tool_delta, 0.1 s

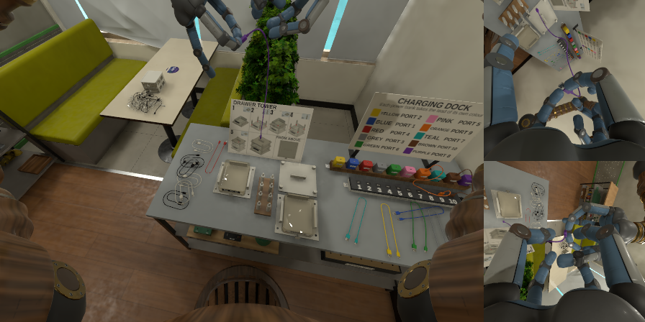R 56 155 507, -71 71 0, -50 -50 71, 56, tips 0 -38 179, 38 0 179, 0 38 179, -38 0 179. L -4 209 510, 69 72 0, 1 -1 100, 9, tips 0 13 163, 115 0 178, 0 -15 163, -115 0 177. Base. Head 0 54. Camera 884, 0 81 58, 100 0 0

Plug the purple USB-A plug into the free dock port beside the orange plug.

R500500500500500500501t500500500i500500500m500500500r499500500 L500500500500500500491t500496497i500500500m499506496r500500500 B500500500 E500500
